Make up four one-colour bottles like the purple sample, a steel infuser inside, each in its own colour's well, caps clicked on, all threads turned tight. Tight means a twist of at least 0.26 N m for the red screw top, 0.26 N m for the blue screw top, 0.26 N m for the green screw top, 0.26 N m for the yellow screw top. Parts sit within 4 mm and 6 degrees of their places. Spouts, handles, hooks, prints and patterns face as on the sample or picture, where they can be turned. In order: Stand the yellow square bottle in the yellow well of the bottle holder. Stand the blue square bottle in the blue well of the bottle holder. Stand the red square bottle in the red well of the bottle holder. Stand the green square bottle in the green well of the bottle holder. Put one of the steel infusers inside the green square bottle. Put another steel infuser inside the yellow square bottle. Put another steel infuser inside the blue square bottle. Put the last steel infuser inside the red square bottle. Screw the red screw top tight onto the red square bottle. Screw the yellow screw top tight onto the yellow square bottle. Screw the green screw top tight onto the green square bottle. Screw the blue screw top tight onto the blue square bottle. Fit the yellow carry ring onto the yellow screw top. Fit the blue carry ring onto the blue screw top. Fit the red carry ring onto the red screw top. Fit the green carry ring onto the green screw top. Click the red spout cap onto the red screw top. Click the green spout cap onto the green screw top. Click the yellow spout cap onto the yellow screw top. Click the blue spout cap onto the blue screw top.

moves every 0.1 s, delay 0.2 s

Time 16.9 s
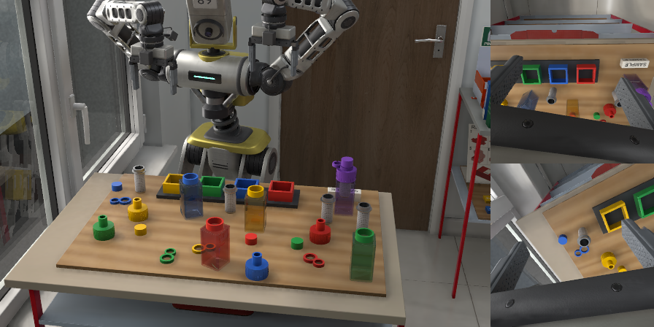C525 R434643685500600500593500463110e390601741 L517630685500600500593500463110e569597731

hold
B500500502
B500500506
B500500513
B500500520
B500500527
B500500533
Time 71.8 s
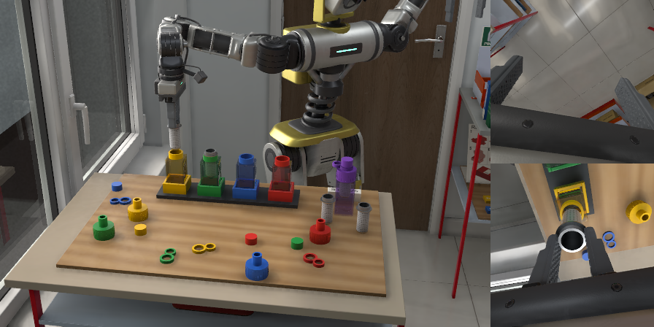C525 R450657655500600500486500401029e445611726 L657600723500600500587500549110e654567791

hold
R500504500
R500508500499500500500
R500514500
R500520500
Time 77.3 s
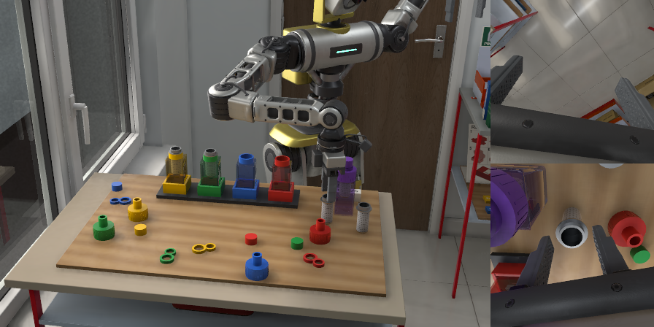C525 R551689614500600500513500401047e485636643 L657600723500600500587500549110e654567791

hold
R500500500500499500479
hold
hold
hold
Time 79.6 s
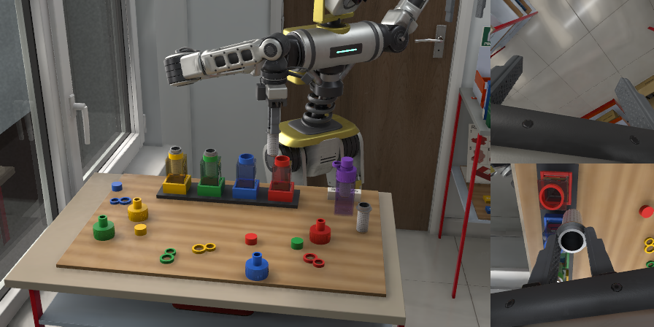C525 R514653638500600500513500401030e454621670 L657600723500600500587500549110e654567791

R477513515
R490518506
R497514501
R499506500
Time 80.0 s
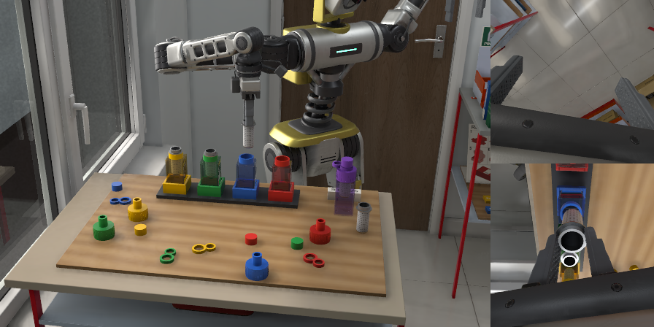C525 R500653647500600499512499401030e445620690 L657600723500600500587500549110e654567791

hold
hold
hold
R501504499
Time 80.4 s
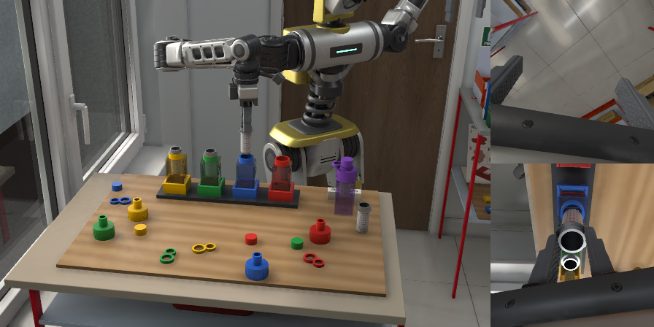C525 R499657648500600500512500401030e444620692 L657600723500600500587500549110e654567791

R501508499501500500500
R500515500
R500520500
R500522500
R500522500
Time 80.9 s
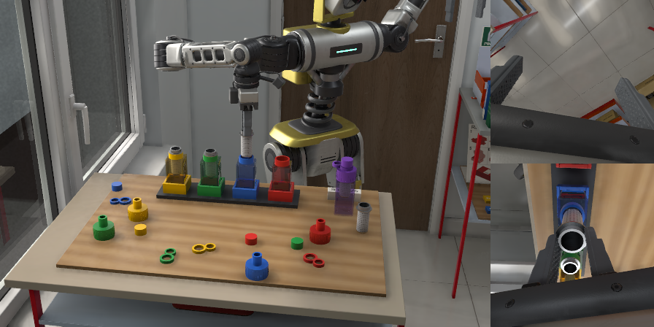C525 R499661648500600501512501401030e444619692 L657600723500600500587500549110e654567791

R500522500
R500521501
R500517500
R500512500
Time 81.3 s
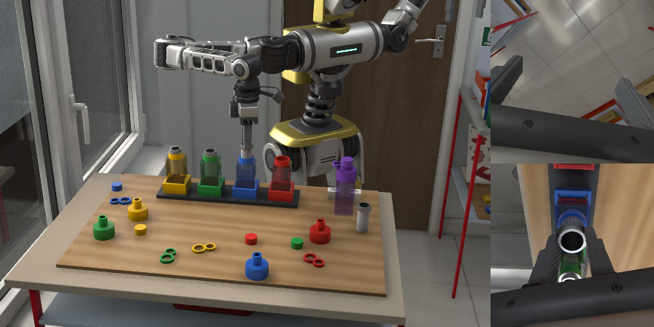C525 R499671648500600501512501401030e444618694 L657600723500600500587500549110e654567791

R500506500
hold
hold
R500500500500500500511
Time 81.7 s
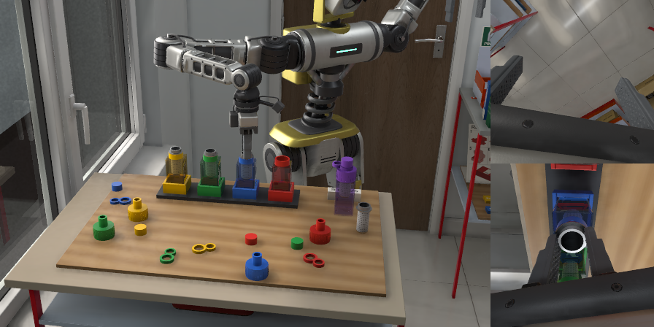C525 R499676648500600501512501401030e444618694 L657600723500600500587500549110e654567791

hold
hold
hold
R500498500
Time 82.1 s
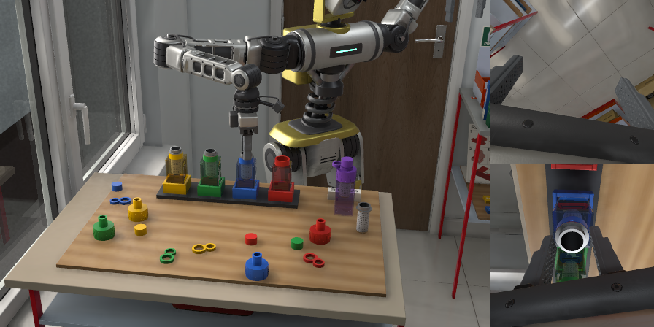C525 R499676648500600501512501401041e444618694 L657600723500600500587500549110e654567791

R502486498
R507476495
R522480486499500500500
R537490476499500500506
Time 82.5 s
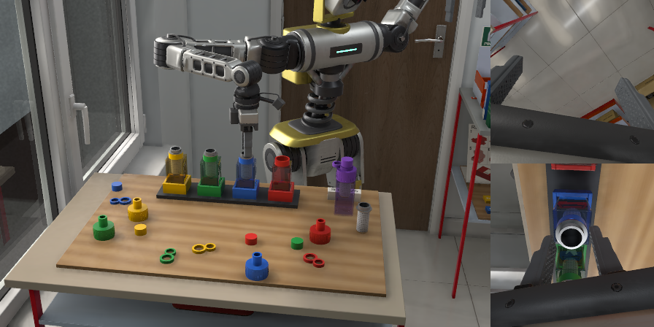C525 R500672647500600500512500401041e444618694 L657600723500600500587500549110e654567791

R545499471
R546503470
R546504471500499500500
R547504471e537510451
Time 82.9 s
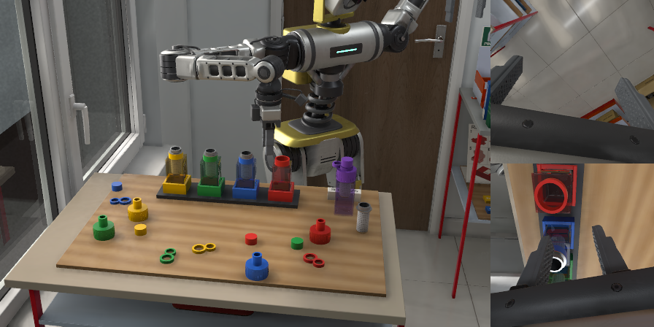C525 R516668637500600500512500401047e451621675 L657600723500600500587500549110e654567791

R547505470
R547504470
R546505471
R546504470
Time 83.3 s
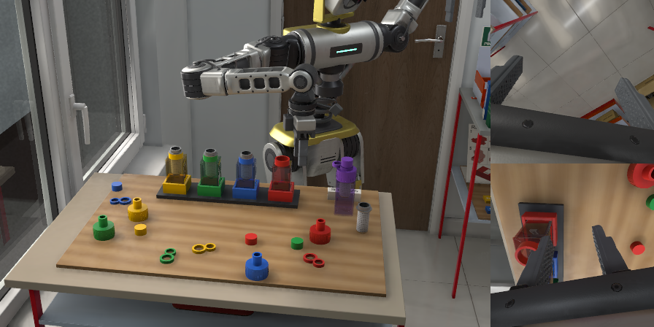C525 R533670626500600500513500401047e468626654 L657600723500600500587500549110e654567791

R546504470
R547504470499499499500
R546506471
R542509473499499500500
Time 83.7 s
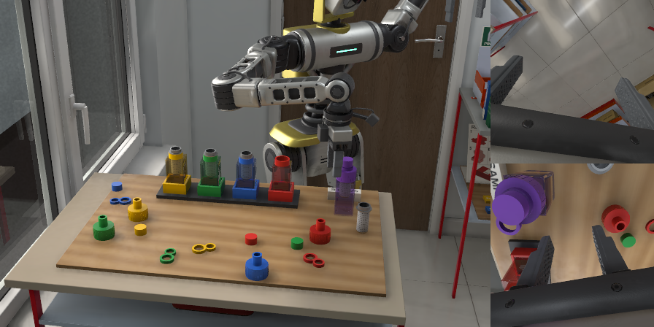C525 R556672613500600501513501401047e488629641 L657600723500600500587500549110e654567791

R529516480
R515520489
R504515496
hold
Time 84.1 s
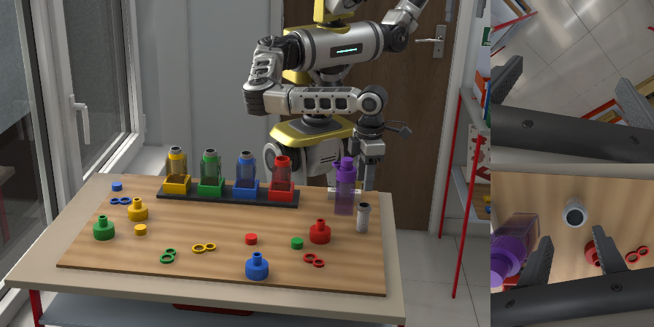C525 R572676604499600500514500401047e508630636 L657600723500600500587500549110e654567791

hold
hold
R499512499
R499523499
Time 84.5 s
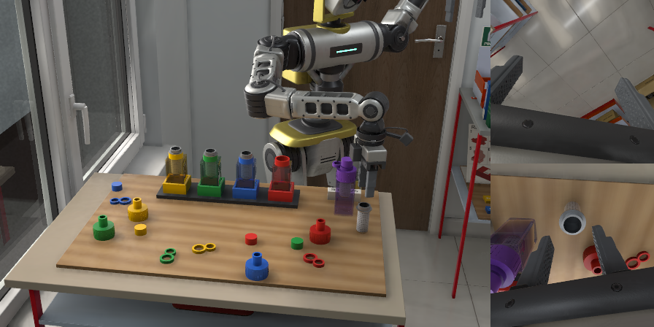C525 R573680603500600500514500401047e509632636 L657600723500600500587500549110e654567791

R499527500
R500523500
R500514500
hold
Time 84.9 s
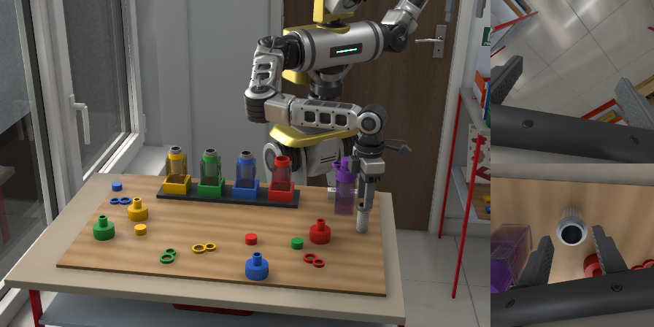C525 R572689603500600500514500401047e509635636 L657600723500600500587500549110e654567791

hold
R500499500500500500479
hold
hold
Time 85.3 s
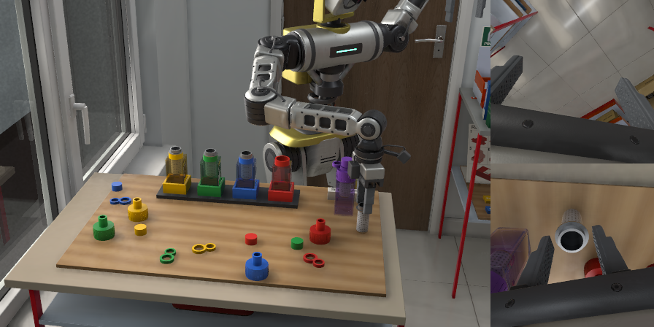C525 R572691603500600500514500401045e509637637 L657600723500600500587500549110e654567791

R500500500
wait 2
R500486500
R500470500
R499456501e499478497
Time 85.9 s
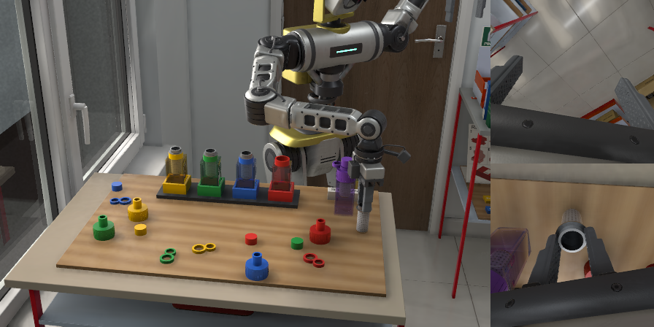C525 R572691603500600500514500401029e509637637 L657600723500600500587500549110e654567791

R497450503
R490449509
R482453516
R472463524e470482506 Le500500500
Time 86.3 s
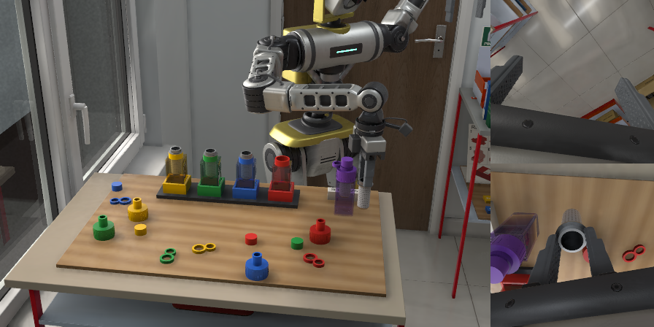C525 R571671604500600500514500401029e508629636 L657600723500600500587500549110e654567791

R465474530e460485511
R461483534501501500500e456491515
R460487535e457495518
R459489536
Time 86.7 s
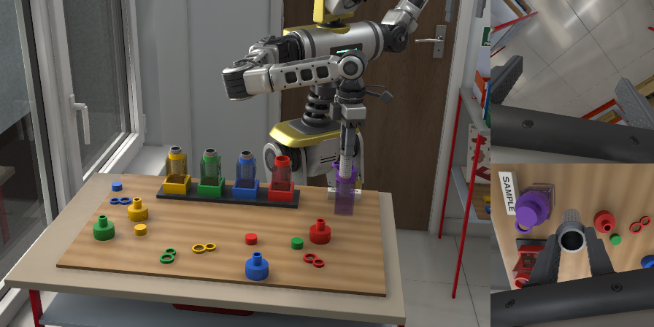C525 R558657614500600499514499401029e495621638 L657600723500600500587500549110e654567791

R459489536
R459489536
R459491536501501500500
R461497535
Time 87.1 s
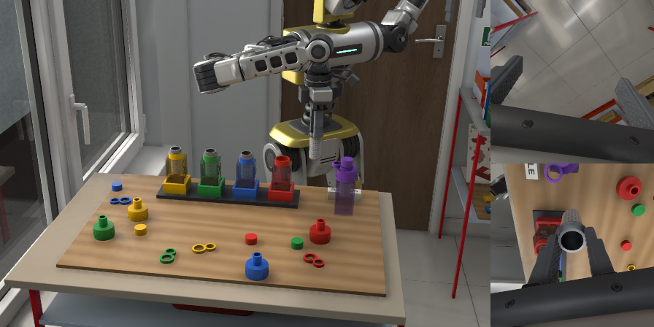C525 R541651629500600499513499401029e477620647 L657600723500600500587500549110e654567791

R465505531
R477515520
R490520509
R497516503
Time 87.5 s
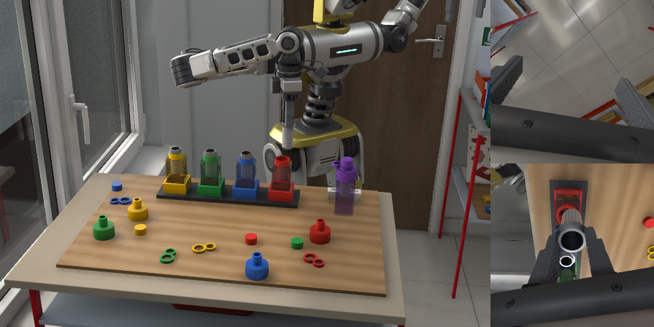C525 R524651643501600499512499401029e461621661 L657600723500600500587500549110e654567791

R499507500
hold
R500500500
hold
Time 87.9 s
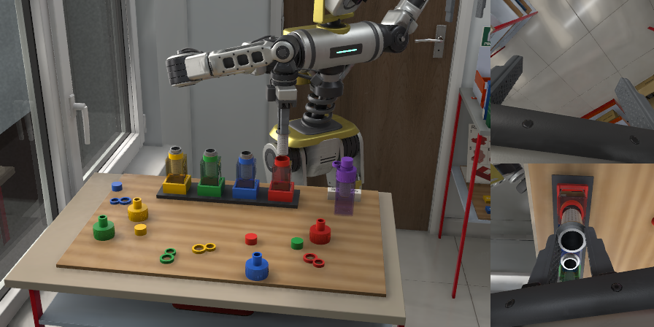C525 R523657644500600500512500401029e457622665 L657600723500600500587500549110e654567791

hold
R500504500
R500509501
R500515501
R500520500
R500522500
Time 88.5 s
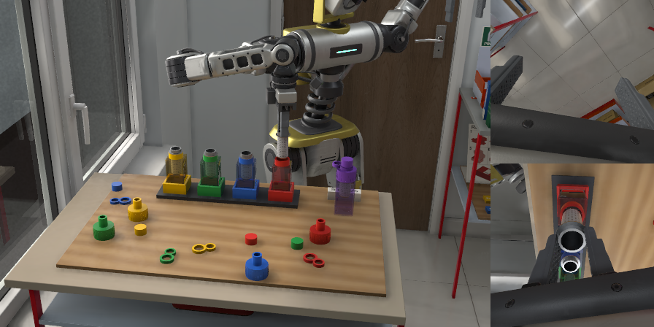C525 R523659644500600500512500401029e456622666 L657600723500600500587500549110e654567791

R500522500
R500522500
R500521500
R500517500
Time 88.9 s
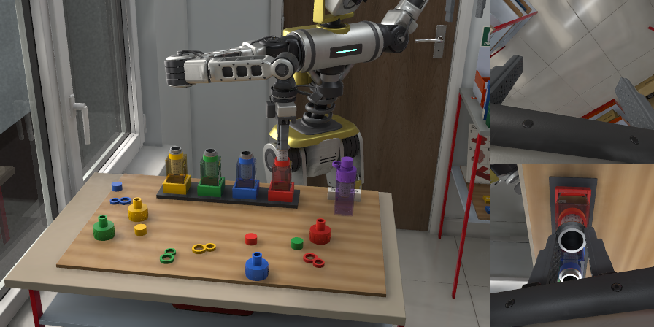C525 R523669644500600500512500401029e455623668 L657600723500600500587500549110e654567791

R500513500
hold
R500502500
hold
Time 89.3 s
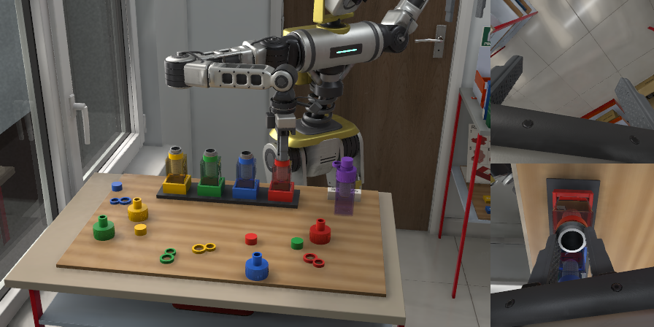C525 R523676644500600500512500401029e455624668 L657600723500600500587500549110e654567791

hold
R500500500500500500511
hold
hold
hold
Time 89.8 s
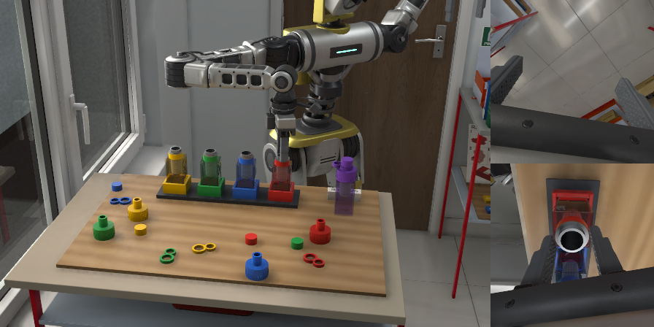C525 R523676644500600500512500401040e455624668 L657600723500600500587500549110e654567791

R500493500
R501481499
R504476490500496500500
R509480476500489500500
R514492466500485500527
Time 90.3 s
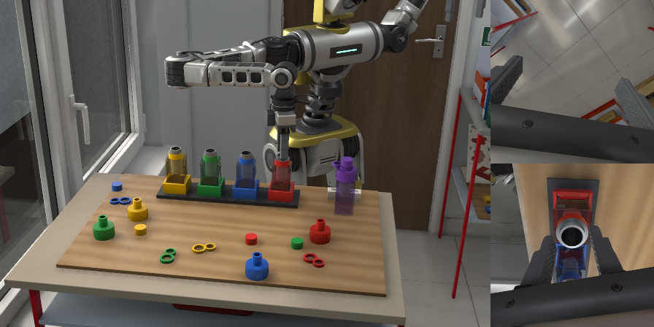C525 R523672644500600500512500401040e455623668 L657600723500600500587500549110e654567791

R516506462500483501500e521502473
R516514461500482501500e522502475
R516516460500482500500e522503478
R516516460499482499500
